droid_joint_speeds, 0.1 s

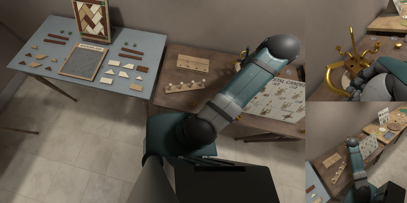R joints 45 57 87 -13 69, 597 -477 164, 72 8 -69, -6 -98 -18, 5, tips 16 31 124, 23 52 125, 7 51 125. Torso joints 708. Base. Head 0 69. Camera -4 173 873, 36 0 -93, 0 -100 0

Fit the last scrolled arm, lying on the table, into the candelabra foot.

[-0.05, 0.12, -0.09, -0.23, 1.20, 1.00, 0.000, 0.000, 0.000, 0.000, 0.000, 0.000, 0.000, 0.000, 0.000, 0.000, 0.000, 0.000, 0.00, 0.00, 0.00]
